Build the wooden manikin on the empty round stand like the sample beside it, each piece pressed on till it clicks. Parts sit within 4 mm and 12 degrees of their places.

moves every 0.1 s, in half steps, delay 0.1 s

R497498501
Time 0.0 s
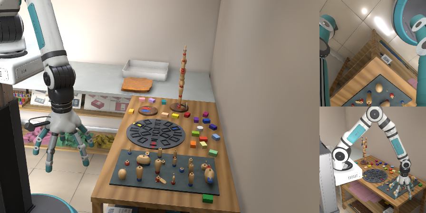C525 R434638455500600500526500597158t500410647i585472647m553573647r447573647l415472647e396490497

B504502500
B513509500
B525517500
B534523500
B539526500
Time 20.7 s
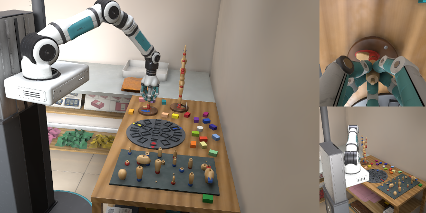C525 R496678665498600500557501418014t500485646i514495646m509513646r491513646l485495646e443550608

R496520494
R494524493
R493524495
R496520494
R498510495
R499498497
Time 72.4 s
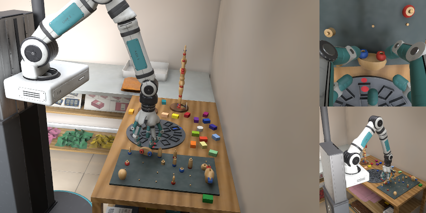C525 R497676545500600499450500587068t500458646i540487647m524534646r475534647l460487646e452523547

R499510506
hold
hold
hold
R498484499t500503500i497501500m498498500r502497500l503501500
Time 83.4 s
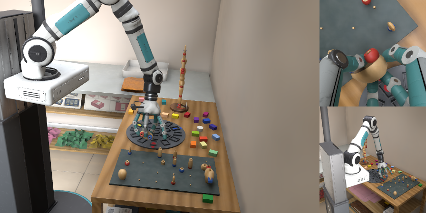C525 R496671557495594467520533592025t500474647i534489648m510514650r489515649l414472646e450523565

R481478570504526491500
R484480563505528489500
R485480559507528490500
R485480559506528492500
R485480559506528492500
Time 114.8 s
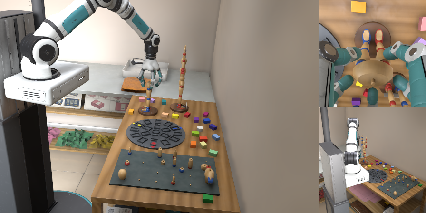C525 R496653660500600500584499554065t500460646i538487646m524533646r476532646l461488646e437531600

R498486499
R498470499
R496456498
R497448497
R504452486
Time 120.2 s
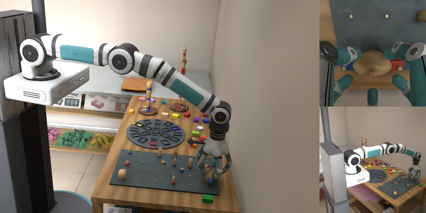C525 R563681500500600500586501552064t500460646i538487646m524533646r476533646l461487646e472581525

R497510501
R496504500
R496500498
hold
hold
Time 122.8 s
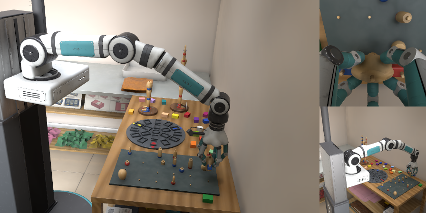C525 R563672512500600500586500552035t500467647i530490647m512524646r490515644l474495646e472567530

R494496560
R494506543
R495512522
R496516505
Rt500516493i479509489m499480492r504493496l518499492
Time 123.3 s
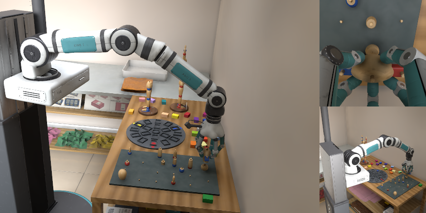C525 R562675522500600500586500552035t500467647i530490647m512524646r490515644l474495646e472565535

R498502499
hold
hold
R498500499499500502500m500479492r503493496l518498492
R496504498498500504500
R496508498498500504500
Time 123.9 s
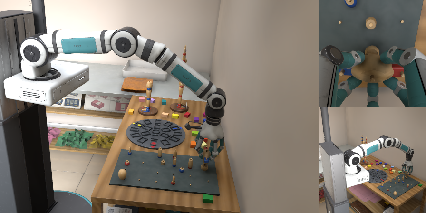C525 R562676522499600500586501551036t500467647i530490647m512524646r490515644l474495646e472567535

R498506499i478510489m500479492r503494497
R498508499
R496512498
R496514498
R496514500m501479492r502494498l518497493
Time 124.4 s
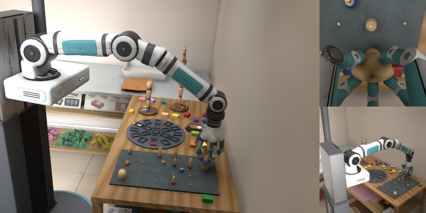C525 R562679522498600500586502551036t500467647i530490647m512524646r490515644l474495646e473570535

R494520499
R494524499
R492524499t500515494i479507490m492482491r506491493l519503491
R492520499
R494510499
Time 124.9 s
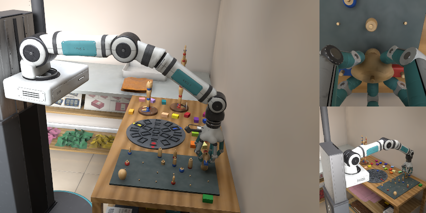C525 R562679522498600499586502551035t500467647i530490647m512524646r490515644l474495646e473571535

R498496499
R498488499
R498480499
R496476498
R498478499
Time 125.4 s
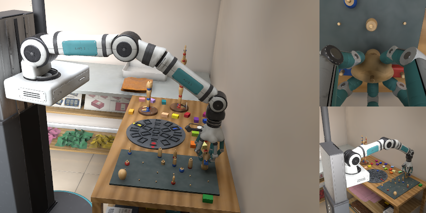C525 R562677522498600500586502551035t500467647i530490647m511524646r490515643l474496646e473568535

R496488498
hold
R498496499
hold
hold
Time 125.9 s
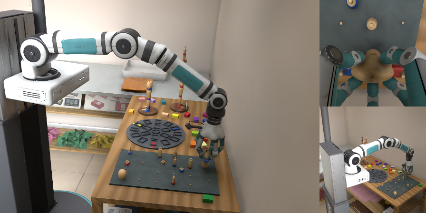C525 R562675522498600500586502551035t500467647i530490647m511524646r490515643l474496646e472567535

hold
R495486502
R494472508
R486462529
R476462551i479507491l518500492
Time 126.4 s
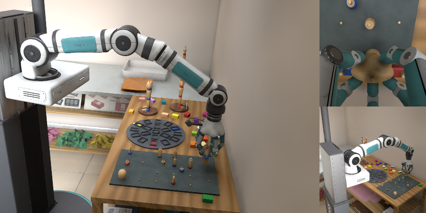C525 R561671525498600500586502552035t500467647i530490647m511524646r490515643l474496646e471561537

R467454571
R462450584
R460448589
R459450591502498501500
R459452591
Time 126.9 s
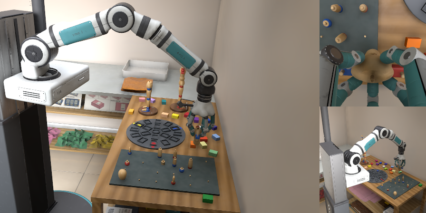C525 R550657550498600500585502552035t500467647i530490647m511524646r490515643l474496646e465542548

R457452590
R456454592
R456456592
R456458592500498500500
R456460592
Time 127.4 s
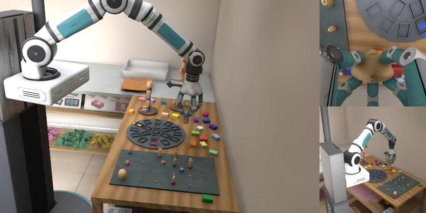C525 R540646573498600499585502553035t500467647i530490647m511524646r490515643l474496646e456529560

R455462594501498503500
R453462593
R453464593
R453464593
R453468595500498500500
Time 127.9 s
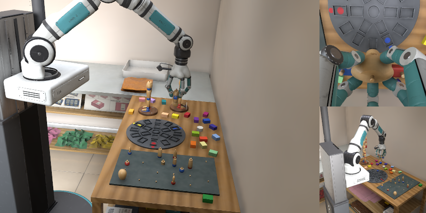C525 R528637600497600499584503553035t500467647i530490647m511524646r490515643l474496646e447522570

R453470595
R451472594502498501500
R451472594
R451476594
R450478596
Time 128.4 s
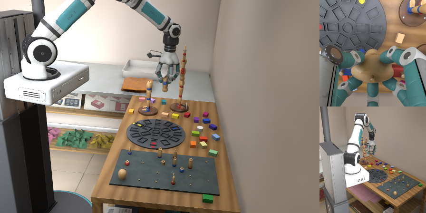C525 R515630626497600500584502555035t500467647i530490647m511524646r490515643l474496646e439519580

R450480596500498500500
R448484595
R447490593
R450496587i478507490m495482492r507492495
R458498573
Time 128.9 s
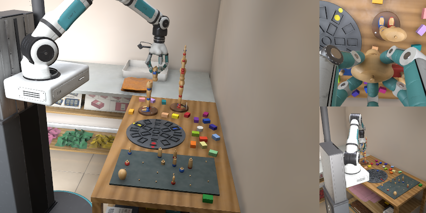C525 R502627652497600499583503555035t500467647i530490647m511524646r490515643l474496646e434521591

R466502555
R478512530
R491516511
R497512501
hold
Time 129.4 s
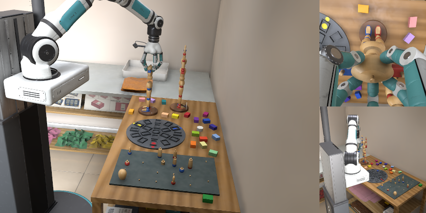C525 R497630661497600499583503555035t500467647i530490647m511524646r490515644l474496646e433524595

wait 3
Rr506491494l519499492
R500496496
hold
hold
R496498498
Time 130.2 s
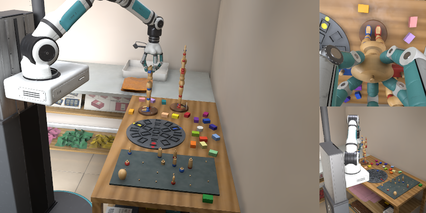C525 R497630660497600499583503555035t500467647i530490647m511524646r490515644l474496646e433524595

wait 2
R498502499
R498506499501498503500
R498508499
R498508499
R498508499
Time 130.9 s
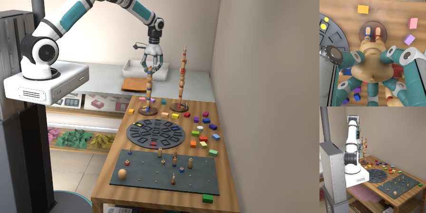C525 R497632661496600500583503556035t500467647i530490647m511524646r490515644l474496646e434525596

R496510498
R496514498
R497516497m496481492
R495518496
R495520496
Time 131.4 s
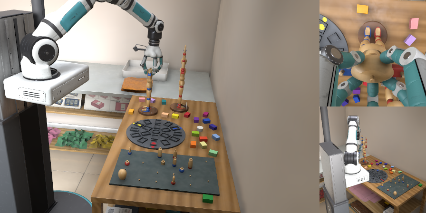C525 R497634661496600500583503556035t500467647i530489647m511523646r490515643l474496646e435526596

R494522498
R497520497i479508491m493482492l518501492
R497508497
R498496499
R498492499
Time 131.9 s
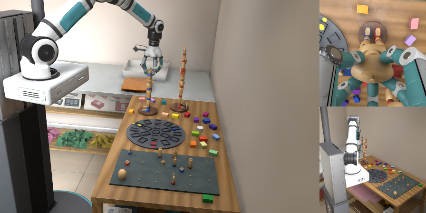C525 R497634661496600500583504556035t500467647i530490647m510523646r490514643l474496645e435526596

R499490497
R497490497
hold
hold
Rt500512496i483506493m495487494r504493496l514501495
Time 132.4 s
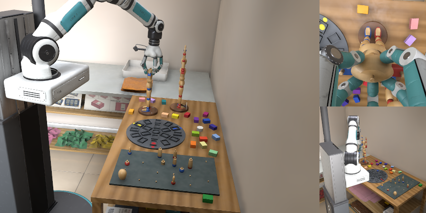C525 R497634661496600500583503556034t500467647i530490647m509523646r490514643l475496645e434525596

Rt500504499i494502498m499495498r502498499l505500498
R498494499t500499500i501500500m501500500r500501500l500499500
Rm501501500l499499500
Rm501501500r499501500
Rt500500499i500500499m501501500l499499500
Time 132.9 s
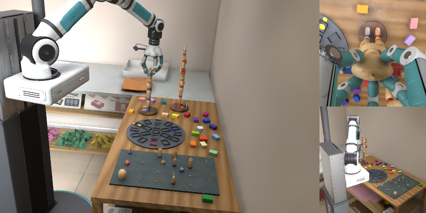C525 R497633661496600500583503556038t500465647i532489648m510525646r489516644l473496646e434525596

Rt500497499i502499499m503502500r498502500l497499499
Rt500493499i506498499m507506500r494508501l491495500
Rt500494500i504499500m510506501r491512502l492494501
Rt500498500i502500500r491511502l494494501
Rt500502501m506502501r494508502
Rt500503500m503500500
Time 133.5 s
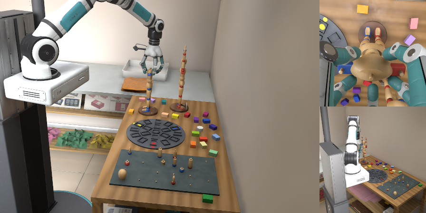C525 R497633661496600500583503556058t500460647i536488647m520531647r480528646l464489647e434525596

R497494497t500503500l500499500
R497478497r499501500
R496462498
R498452499
R498452495
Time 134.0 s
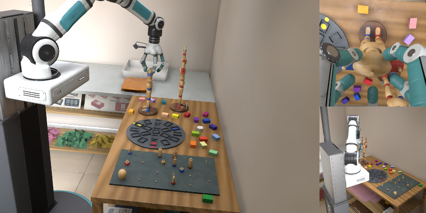C525 R497627661496600500583503556058t500463647i536488647m521530647r478530646l464489647e433523595

R496462474
R493474449
R490482422
R486488405
R482496394
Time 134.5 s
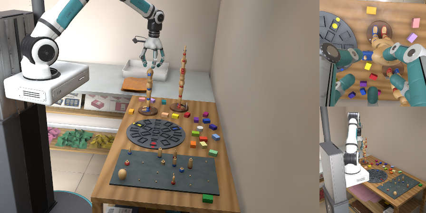C525 R496621648496600500583503556058t500463647i536488647m521530647r478530646l464489647e428513584

R480504394
R480510395498500499500
R478514395
R478520395
R479524397
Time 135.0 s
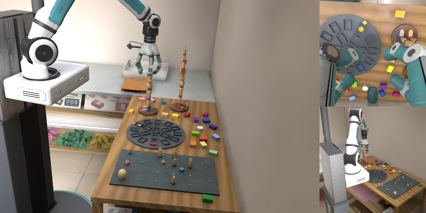C525 R491623619497600500583503556058t500463647i536488647m521530647r478530646l464489647e421504571

R478528399499500497500
R478530399
R478532399
R480534400
R480536400
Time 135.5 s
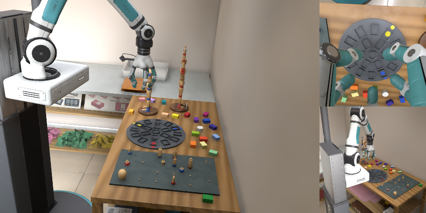C525 R485633589498600500583502556058t500463647i536488647m521530647r478530646l464489647e418500561

R479538402
R479540402
R481540403
R483542403499502497500
R483544403
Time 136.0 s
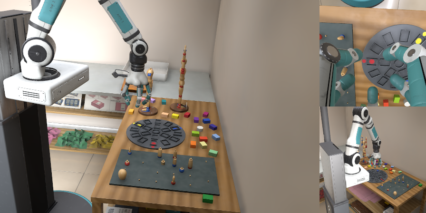C525 R480645562498600500583501556058t500463647i536488647m521530647r478530646l464489647e421501553

R483544403
R485544402
R485546402
R487546403
R489546404
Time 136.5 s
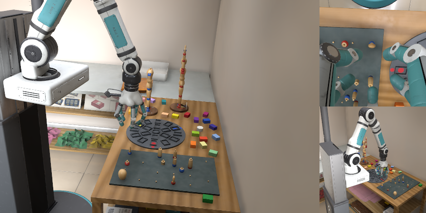C525 R477656538499600501583501556058t500463647i536488647m521530647r478530646l464489647e430505542

R489546404499500497500
R491546405
R493546404
R496544407
R498538412
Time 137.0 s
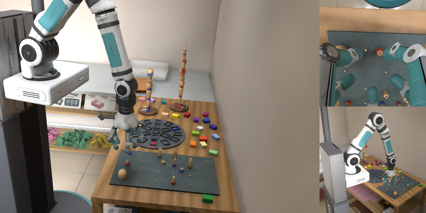C525 R475669512499600501583500556058t500463647i536488647m521530647r478530646l464489647e438514525

R500530430
R501524448
R499524471
R499522491
R498514499
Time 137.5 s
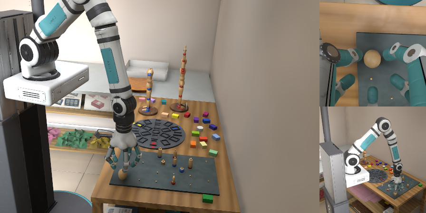C525 R475678498499600501583500556058t500463647i536488647m521530647r478530646l464488647e442521516

hold
hold
hold
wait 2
R499500502
hold
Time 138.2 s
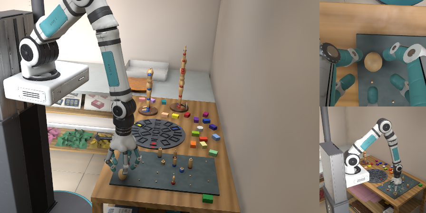C525 R475679498500600500583500556058t500463647i536488647m521530647r478530646l464489647e442522516

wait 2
Rt500504500i496502500m498497500r502498500l503501500
Rt500505500i495502500m497496500r503496500l505501500
Rt500505500i495502500m497496500l505501500
R499500502t500505500i495502500m497496500r503496500l505501500
R499508502t500501500i498501500m499498500r501499500l501501500
